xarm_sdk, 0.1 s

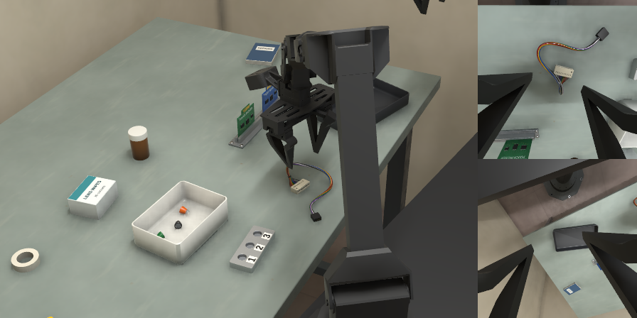R 314 -159 249, -3 2 -100, 3 100 1, 66. L 377 162 66, -4 4 -100, 11 99 3, 66. Camera -247 1042 827, 54 -61 -58, -77 -63 -5
right.set_servo_cartesian([313.7, -159.2, 248.9, 179.1, -1.6, 178.5])
right.set_gripper_position(850)
left.set_servo_cartesian([377.0, 161.5, 66.5, 178.1, -2.7, 173.7])
left.set_gripper_position(850)

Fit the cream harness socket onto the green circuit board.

right.set_servo_cartesian([313.7, -159.1, 249.0, 179.1, -1.6, 178.5])
left.set_servo_cartesian([378.1, 161.6, 62.3, 178.2, -2.7, 173.6])
